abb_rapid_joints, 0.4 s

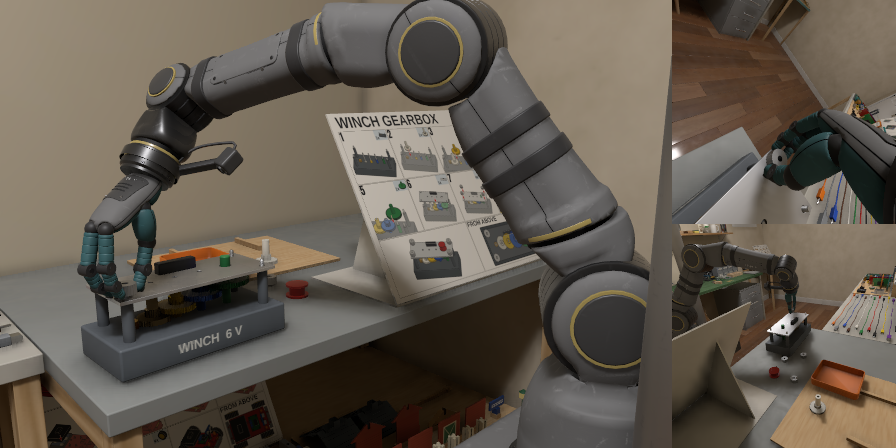R joints -33 25 -14 79 44 77 -96, 439 269 100, 1 0 -100, -26 97 0, 16, tips 14 25 105, 20 53 105, 5 53 105. Torso joints 387. Base. Camera -160 508 290, 73 -65 -20, -67 -75 -1
MoveAbsJ [-32.7,25.5,-14.5,79.1,44.2,77.0,-96.2], vmax, fine, tool0;
g_MoveTo 16.1;
Set_thumb [13.5,24.6,104.5];
Set_index [20.2,53.3,105.2];
Set_middle [4.8,53.4,104.8];
Set_torso [386.8];
Set_base [0.0,0.0,0.0];

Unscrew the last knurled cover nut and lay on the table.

MoveAbsJ [-47.5,7.7,-20.5,102.7,27.7,39.5,-41.9], vmax, fine, tool0;
g_MoveTo 22.9;
Set_thumb [13.5,21.2,103.7];
Set_index [20.3,56.5,105.2];
Set_middle [4.8,57.1,104.7];
Set_base [0.0,0.1,0.0];
